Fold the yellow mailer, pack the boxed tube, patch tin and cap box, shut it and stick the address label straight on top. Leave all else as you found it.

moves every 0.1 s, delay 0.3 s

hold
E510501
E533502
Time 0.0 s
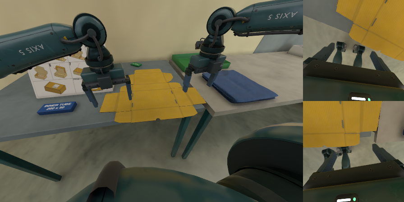C542 R548559342500600501595500533110e606496294 L465562323500600501595500532110e403521283 E481542

E559503
E573504
E564503
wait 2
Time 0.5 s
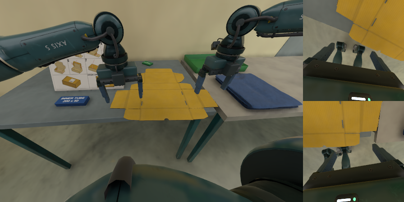C542 R563559334500600501598500519110e614495279 L478562327500600501598500518110e412521297 E490542

hold
hold
hold
hold
hold
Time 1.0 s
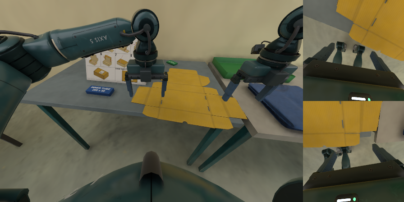C543 R580559321500600501600500501110e620495257 L496562330500600501600500500110e425521312 E500543

R500499500 L500499500
R500495500e500495500 L500495500e500495500
R500488500e500488500 L500488500e500488500
R500482500e500481500 L500482500e500482500
R500477500e500478500 L500477500e500478500
R500473500e499476499 L500473500e501475500
R500473500e499477499 L500473500e501476500
R500477500e500479500 L500477500e500478500
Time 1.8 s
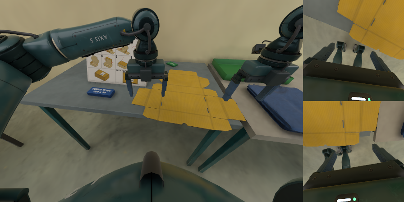C543 R580559321500600501600500501110e620495257 L496561330500600501600500500110e425520312 E500543

R500479500e500479500 L500479500e500479500
R500481500e500479500 L500481500e500479500
R500480500e500479500 L500480500e500480500
R500479500e500479500 L500479500e500479500
R500479500e500479500 L500479500e500479500
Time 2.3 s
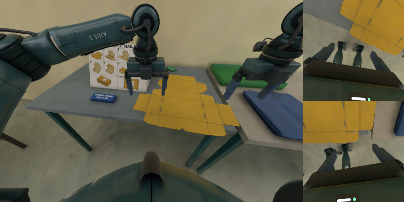C543 R580557321500600501600500500110e620495257 L496560330500600501600500500110e425520311 E500543

R500479500e500479500 L500480500e500479500
R500480500e500479500 L500480500e500480500
R500480500e500480500 L500480500e500480500
R500481500e500480500 L500480500e500480500
R500480500e500480500 L500480500e500480500
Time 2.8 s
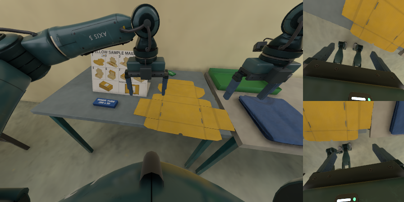C543 R580557321500600501600500501110e620495257 L496560330500600501600500500110e425520312 E500543

R500481500e501480500 L500481500e500480500
R500484500e501481501 L500485500e499482501
R500491500e501486501 L500491500e499487501
R500497500
hold
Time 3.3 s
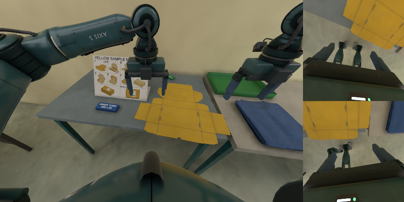C543 R580558321500600501600500501110e620495257 L496560330500600501600500500110e425520312 E500543

hold
hold
hold
B501499498
B506493490
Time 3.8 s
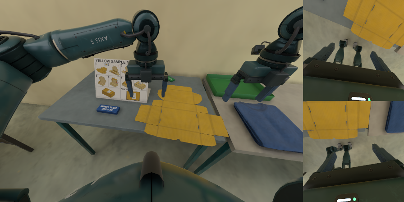C543 R580559321500600501600500500110e620495257 L496562330500600501600500500110e425521312 E500543

B514485478
B521477467
B526471459
B528468455
B527469456
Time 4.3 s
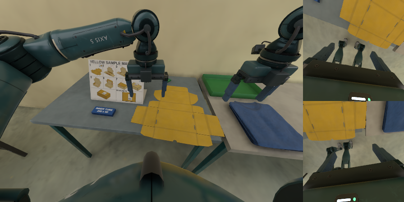C543 R580559321500600501600500500110e620495258 L496562330500600501600500500110e425521312 E500543

B523474463
B517481473
L498499499 B509491485
hold
hold
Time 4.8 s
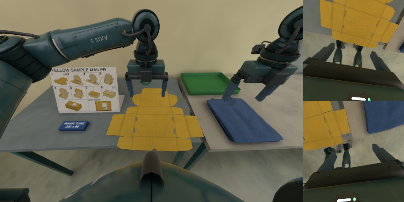C543 R580560321500600501600500501110e620495257 L496562330500600501600500500110e424521311 E500543

hold
hold
hold
hold
hold
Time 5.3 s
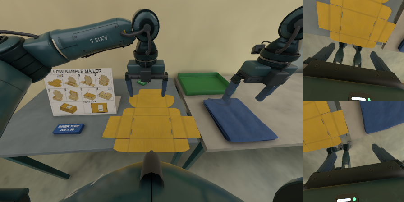C543 R580559321500600501600500501110e620495257 L496562330500600501600500500110e425521312 E500543

hold
R503500501501501501500
R506499501501503502500
R511499502502505503500e505504491
R515499503503507504500e507506488
R518499503504509505500e509510486
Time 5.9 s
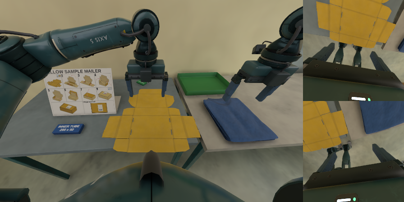C543 R581559322499600502600501499110e621496256 L496562330500600501600500500110e425521312 E500543

R521500503504511506500e511513484
R523501503504512508500e512517482
R524503504505512509500e513521482
R524506504505512510500e513525482
R523510505505513512500e513528484
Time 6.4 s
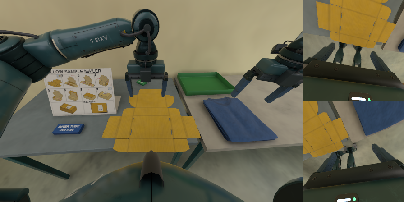C543 R590559323491599508598510484110e625500250 L496562330500600501600500500110e425521312 E500543

R521514506504513513500e512531486
R516517508504512514500
R511521511503510514500
R504523514503509515500e508542499
R497526517502507515500e506545506
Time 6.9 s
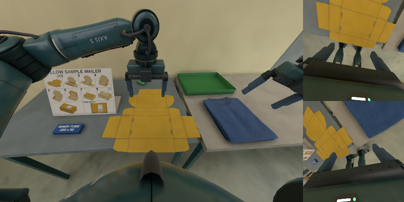C543 R602563326473594521587533464110e632514241 L496562330500600501600500500110e425521312 E500543

R487526521502505515500
R480526524501503514500e500540519
R472524527501501513500e496536525
R464520530501499511500e493530531
R458518530501497509500e491524533
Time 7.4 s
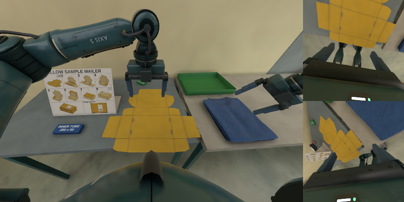C543 R599578336450581530568558455110e635541245 L496562330500600501600500500110e425521312 E500543

R453513530501495508500e488519538
R451509529501494505500e485514541
R450505527501493503500e484508539
R450502525501493501500e482501540
R452500522501493499500e481496539
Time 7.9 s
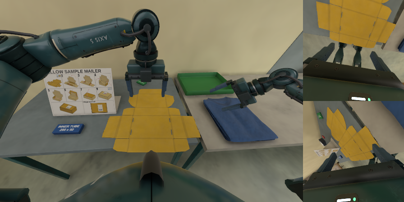C543 R580586350436572527560569459110e631551260 L496562330500600501600500500110e425521312 E500543

R454497519502493497500e481493535
R459496517503493496500e481490532
R464495515503493495500e482485528
R469495513503494494500e483485524
R473495511503495494500e484484521
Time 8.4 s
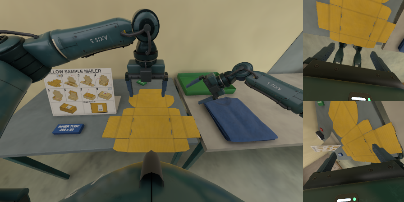C543 R555586362434572520565569469110e621552280 L496562330500600501600500500110e425521312 E500543

R478495509503496494500e486485517
R483495507503497495500e488486514
R487496506502498496500e491490509
R491497504502499497500e493494507
R494498503e496494504
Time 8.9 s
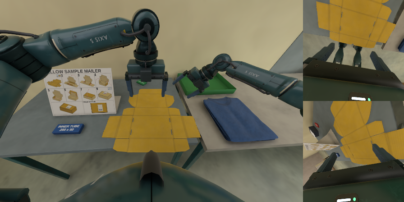C543 R540583368440578518575563479110e612544293 L496562330500600501600500500110e425520312 E500543

Re499497501
hold
R500501499500499500500
hold
R500500500500500500496
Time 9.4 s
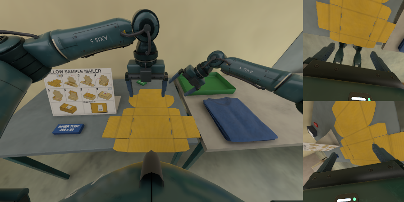C543 R536582369442579519577561482110e609540297 L496562330500600501600500500110e425521312 E500543

R502506500499498492500 L492514508500500499500
R504514500498494481481 L480532519500500498488
R506526500497491477500 L471544527
R508536500496492479480 L469546529500500498487
R512547499496493482500 L471546529500500498500
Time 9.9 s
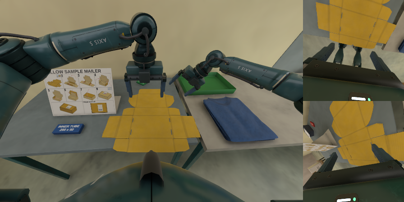C543 R537584369448584516582555484102e608540298 L493565332501600501600499500109e423522312 E500543

R512552499497493484488 L470545529500499499492
R511555499496493484500 L469545529500500499500
R510554499496493484510 L469544529500500499493
R506552498497495488500 L469545529500500499500
R500547499498497495500 L470544529500500499494
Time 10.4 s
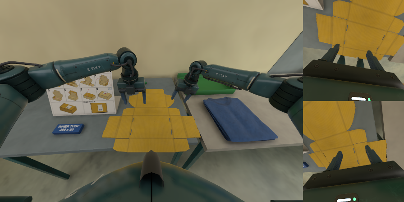C543 R542606369478597505597522495070e597541305 L478589347504600500600496500083e412535309 E500543

R497539500 L470544529
R497530500500500500500 L470544528500499499510
R498518500 L477544523501499498500
R499507500 L488543516501500497500
L498539508
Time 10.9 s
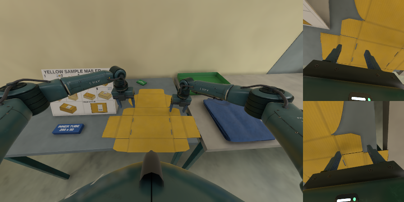C543 R543632368491600499600509500080e586553309 L460615364506600499600494500070e410549307 E500543

L502533503500500499500
L502522501
hold
hold
hold
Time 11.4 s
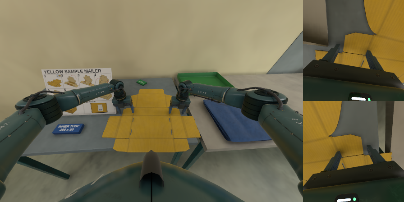C543 R543633368492600500600508500080e585554309 L457633368508600499600492500080e414558307 E500543

L501503500
hold
hold
R500503501
R500504501
hold
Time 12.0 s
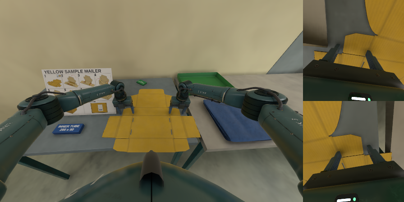C543 R543633368492600500600508500080e585554309 L457633368508600500600492500080e414558308 E500543

hold
hold
R496503501 L504502501
R492502502500500501500 L507501502
R488501502 L510501502
R488501501 L511500501
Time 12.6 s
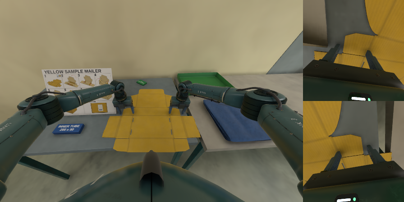C543 R543633369493600500600507500080e585554310 L457633368507600500600493500080e415558308 E500543

R491500500 L509500500
R495498500 L506498500
R494494500e500494501 L507493500
R493488500 L508488499
R491484500 L509484499
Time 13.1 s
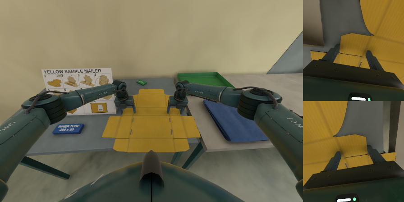C543 R540633369493600500600507500081e583554310 L459633369507600500600493501081e417558308 E500543

R489483499 L511483499
R485480499 L515479500
R481478500 L520477500
R477479499 L524479499
R479484499 L522484499500501497500
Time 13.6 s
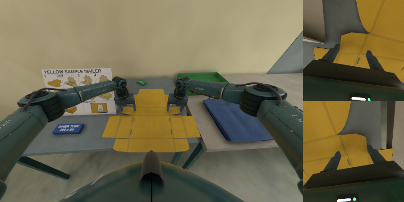C543 R539627369494600500600506500082e583550311 L460627369506600500600494501082e416555309 E500543

R496491499500499505500 L505491499500501495500
R515501499500499507500 L485500500500501493500
R527520500500500509500 L472520500500500491500
R525535500500500509500 L474535500500500490500
R510533500499500509500 L490533500500500491500
